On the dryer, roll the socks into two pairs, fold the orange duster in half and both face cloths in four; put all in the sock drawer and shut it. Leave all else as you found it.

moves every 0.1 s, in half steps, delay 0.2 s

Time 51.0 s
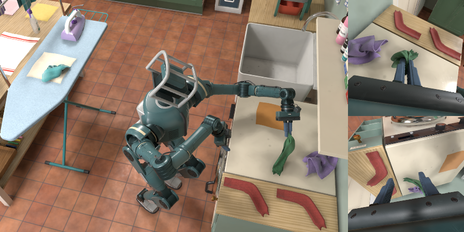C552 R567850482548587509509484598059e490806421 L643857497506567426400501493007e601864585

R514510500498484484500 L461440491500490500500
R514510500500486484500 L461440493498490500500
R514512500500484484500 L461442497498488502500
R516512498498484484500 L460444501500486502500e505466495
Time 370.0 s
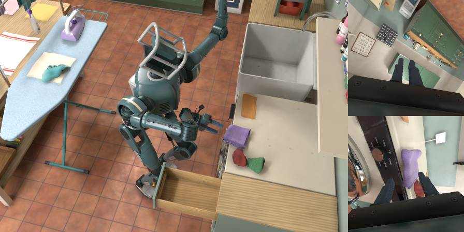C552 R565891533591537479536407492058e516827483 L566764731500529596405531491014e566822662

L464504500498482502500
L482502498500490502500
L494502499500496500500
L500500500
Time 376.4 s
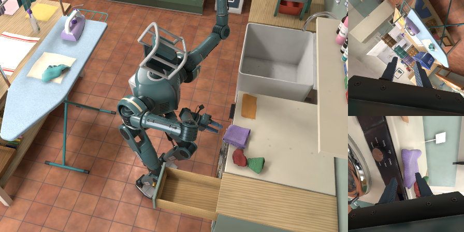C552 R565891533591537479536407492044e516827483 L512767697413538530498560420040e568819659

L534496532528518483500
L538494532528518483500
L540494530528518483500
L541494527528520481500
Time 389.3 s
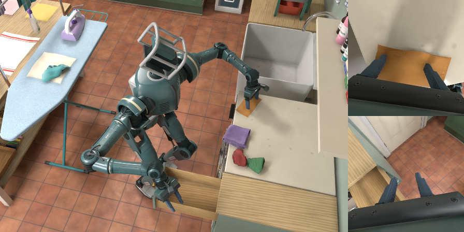C552 R504868407545579458432500427044e406833446 L618899586515598486433500425090e569853657

hold
hold
L500506502500500500497
L500506502500500500496
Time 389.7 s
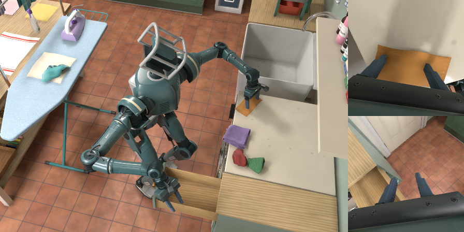C552 R504868407545579458432500427044e406833446 L618899586515598486430500428090e569853657

hold
L500506502502506502503
L500506502502510502500
L498506504500516500500
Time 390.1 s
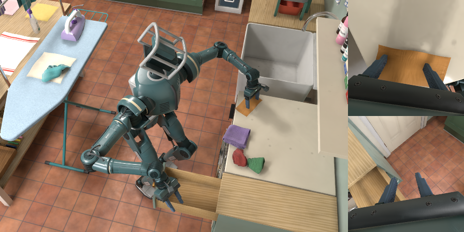C552 R504868407545579458432500427044e406833446 L618899586515598485430500428086e569852657

L499506506500520500500
L501506506500524500500
L501506506500526500500
L499506508500526500500
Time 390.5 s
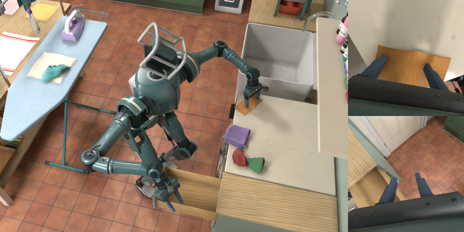C552 R504868407545579458432500427044e406833446 L618899587513598484422500437090e569850658

L499506508502528500500
L499506508502528502500
L499506508500528500500
L499506508500526500500
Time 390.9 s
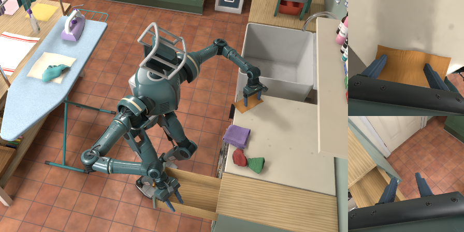C552 R504868407545579458432500427044e406833446 L618900588510598482412500453090e568848659

L499506508500526500500
L497506508502528500500
L495506509502528500500
L497506508500528500500
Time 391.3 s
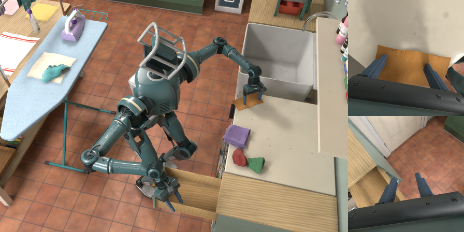C552 R504868407545579458432500427044e406833446 L618900590506598480404500471089e568845660

L497506510500526500500
L497506510502526500500
L497506510502528500500
L495506509500528502500
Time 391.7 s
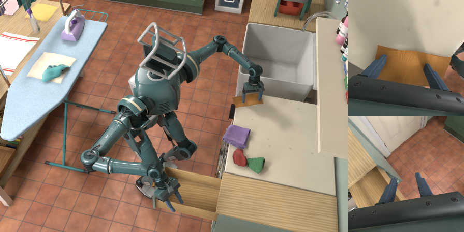C552 R504868407545579458432500427044e406833446 L617900592502598479401500489090e567842661

L495506511500528500500
L495506509500526500500
L495506509500524500500
L497506508500518500500
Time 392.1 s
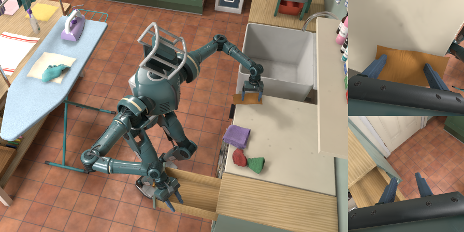C552 R504868407545579458432500427044e406833446 L616900594498598479400500509089e567840661

L497506506502512500500
L498506504502508500500
L498506502
hold
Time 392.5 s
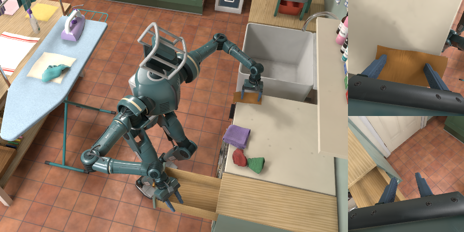C552 R504868407545579458432500427044e406833446 L615900595496598480402500520090e567839661

hold
L500498500
L500492500e498516500
L500482500e500522498
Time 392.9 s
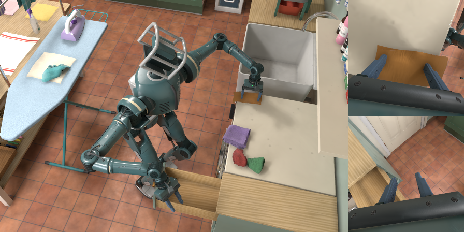C552 R504868407545579458432500427044e406833446 L615900595496598480402500521089e567839661

L498470500498500500500
L498456498496498500500
L495448493494494503500
L487436477492488503500
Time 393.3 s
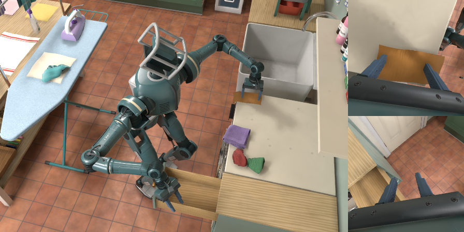C552 R505868407545579458432500427044e406833446 L615895595496598479402500521090e567843662

L478428464488484501500
L471428455484482502500
L470434451482482502500
L474440451480482500500
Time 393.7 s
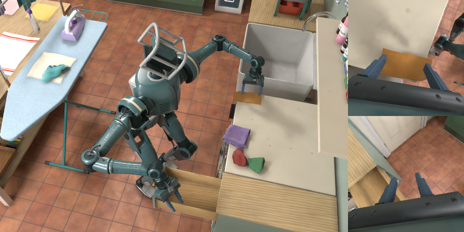C552 R504868407545579458432500427044e406833446 L612881590497596472401500512090e567843661

L478448452478480499500
L480454454475478497500
L480456454473478497500
L480458454473478495500
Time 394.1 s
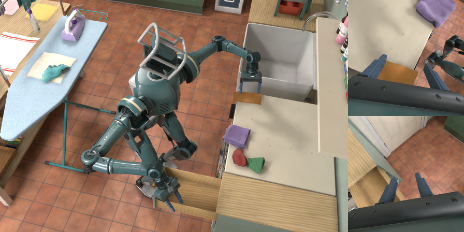C552 R505868407545579458432500427044e406833446 L607868579502591458400501497090e567845661

L482458454475478495500
L482462454475478497500
L484466454473480497500
L485474457475480497500e498510498
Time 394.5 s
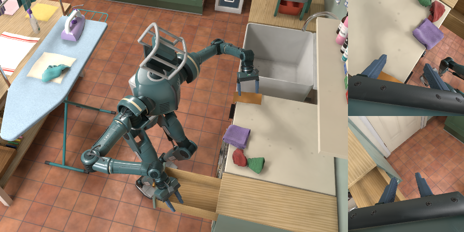C552 R505868407545579458432500427044e406833446 L603859569514581443402503480090e567850660

L487480461477482497500e498504498
L490486469483486496500
L493492479488490497500
L497496490
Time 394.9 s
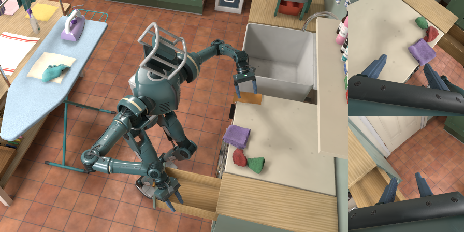C552 R504868407545579458432500427044e406833446 L600853560525570433406500466090e567851660

L500498496
hold
hold
hold
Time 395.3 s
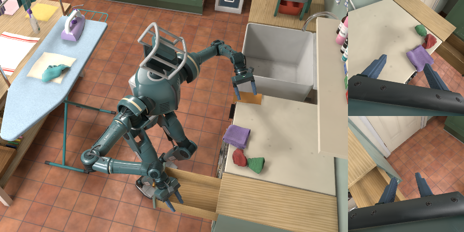C552 R505868407545579458432500427044e406833446 L599853558527567431407500463090e567851660

B500500498
B500500493
B500500488
B500500483
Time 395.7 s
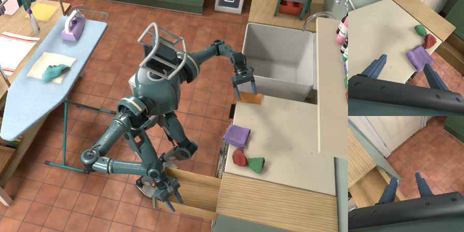C552 R503868407545579458431500427044e405833447 L599853557527567431407500464090e567851659

B500500478
B500500474
B500500469
B500500464
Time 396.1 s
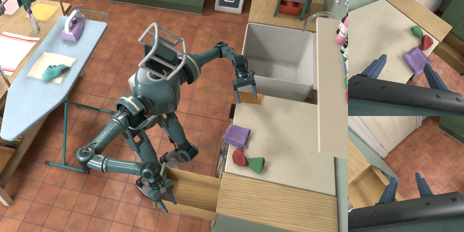C552 R493868405542579455427500432044e398833451 L599853549522567429405500469090e573851653

B500500459
B500500456
B500500451
B500500447
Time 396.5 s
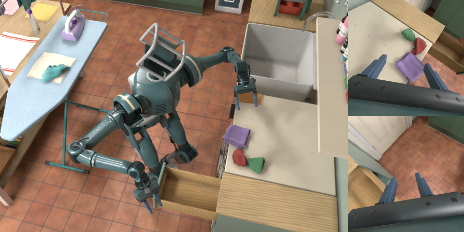C552 R474868404537579450419500441044e385833460 L596853534514567427402500481090e582851640

B500500443
B500500440
B500500436
B500500433
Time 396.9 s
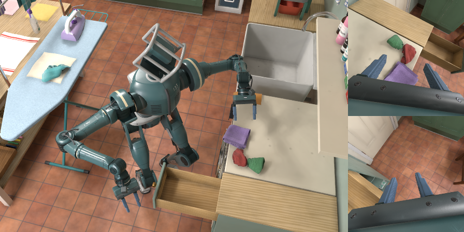C552 R447868405528579445411500455044e368833476 L589853514502567426400500498090e593851621

B500500430
B500500427
B500500424
B500500421
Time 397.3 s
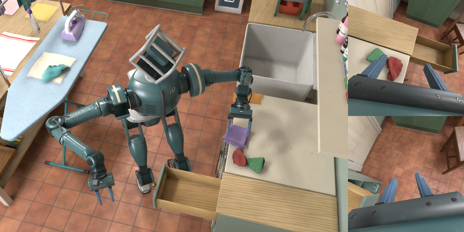C552 R414868414516579440403500474044e352833499 L575853491486567427402500518090e602851594

B500500420
B500500418
B500500416
B500500415
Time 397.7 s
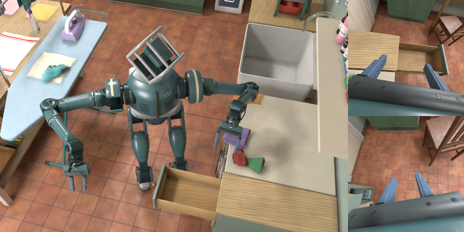C552 R380868432501579438400500498044e339833530 L554853468469567433409500541090e605851562

B500500414
B500500413
B500500412
B500500412
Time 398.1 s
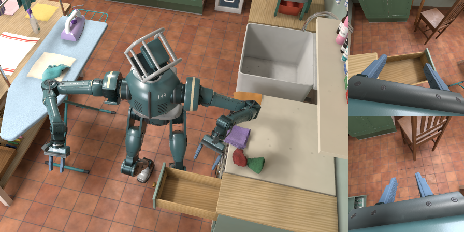C552 R348868459485579440403500524044e334833564 L526853450453567443422500563090e599851528

B500500412
B500500413
B500500412
B500500413
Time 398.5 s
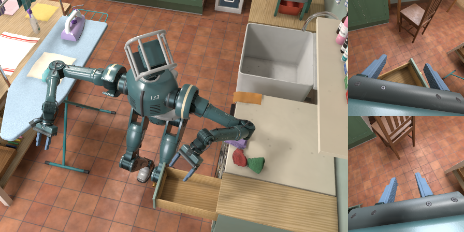C552 R325868495470579446412500548044e339833600 L494853439440567457441500581090e585851496

B500500414
B500500416
B500500418
B500500420
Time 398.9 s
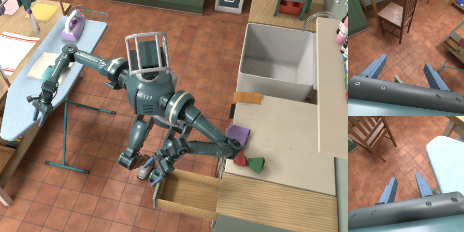C552 R311868534457579455428500569044e352833632 L461853437431567474464500593090e563851469

B500500422
B500500424
B500500427
B500500430
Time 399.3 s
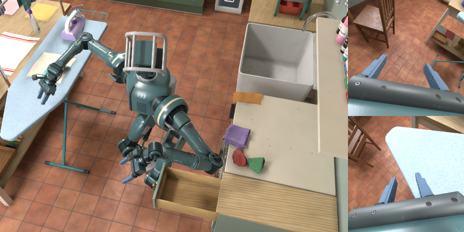C552 R308868573448579466446500584044e370833658 L431853443427567491487500599090e538851450

B500500433
B500500437
B500500440
B500500444
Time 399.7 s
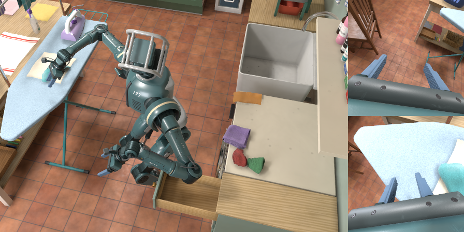C552 R313868605442579478464500593044e391833677 L407853454426567506507500600090e513851439

B500500447
B500500451
B500500456
B500500460
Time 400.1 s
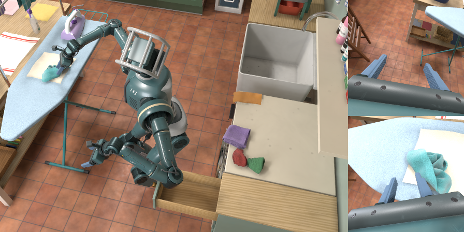C552 R321868630440579487479500598044e410833688 L390853465428567517523500597090e492851434

B500500464
B500500469
B500500474
B500500479
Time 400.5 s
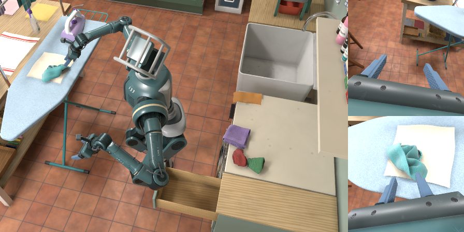C552 R329868646439579494490500599044e423833694 L380853475430567525533500594090e478851432

B500500484
B500500489
B500500493
hold
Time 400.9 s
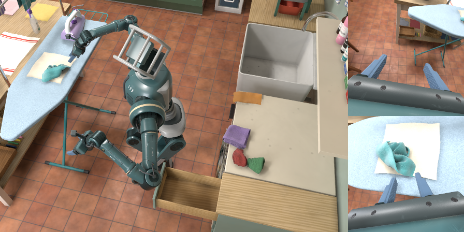C552 R333868653438579497495500600044e430833696 L375853479432567528538500592090e471851432

hold
hold
R500504502500496502504
R498508504498492504500
R499514506499488506500
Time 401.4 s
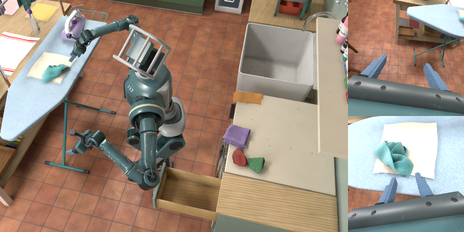C552 R334869653438578497495500600044e431833696 L375853480432567529539500592090e470851432

R497518508499484506500
R497522510497482508500
R497524512497480510500
R497524512497480510500
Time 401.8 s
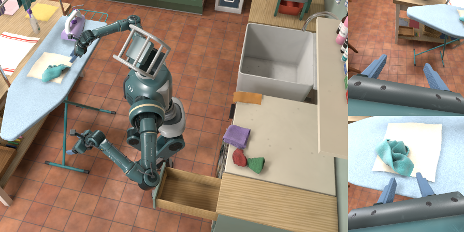C552 R333872655435575488484501599048e435834697 L375853480432567529539500592090e470851432

R497524510497478508500
R497524510497478508500
R499522510497480510500
R499522510499482510500
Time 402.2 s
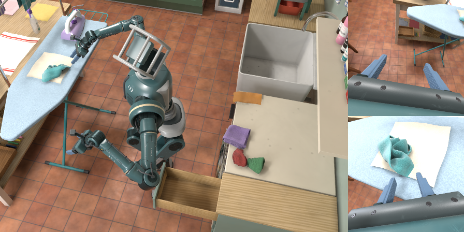C552 R332877658433570476468501595048e440835698 L375853480432567529539500592090e470851432

R499520510499482508500
R499516506499486506500
R498510504498490504500
R500506502
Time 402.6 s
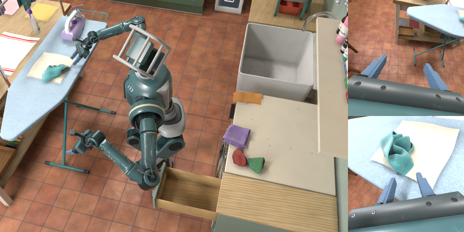C552 R332881660432565467457500590048e441836698 L375853480432567529539500592090e470851432

R500502502500498502500
hold
R500500500
R500500500500502500506
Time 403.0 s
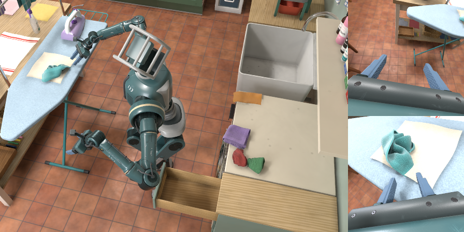C552 R332882660432564465454500589048e442836698 L375853480432567529539500592090e470851432

R500502498500504500500
R500504496500508502500
R497504492498514504500
R497506490499520506500
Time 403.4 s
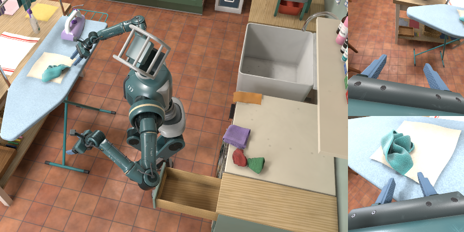C552 R332883660430564467457499590054e442836698 L375853480432567529539500592090e470851432

R497508488499524506500
R499508488497524506500
R499508488497524508500
R497508488499526508500
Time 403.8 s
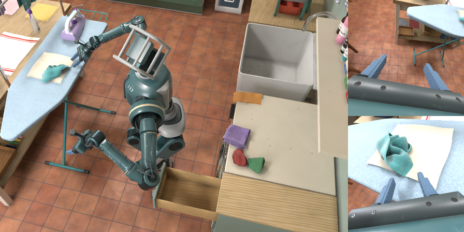C552 R331884657423560479473499596054e441836698 L375853480432567529539500592090e470851432

R497508488499526508500
R497506488497526508500
R499506490497524506500
R497506492499522506500
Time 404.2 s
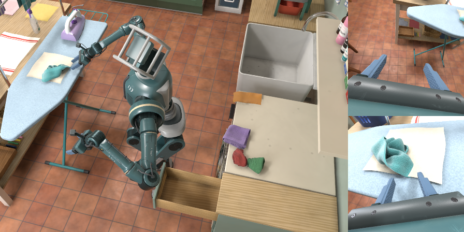C552 R331886655417555493491499600054e438836698 L375853480432567529539500592090e470851432

R497506494499518506500
R499504494498514504500
hold
hold
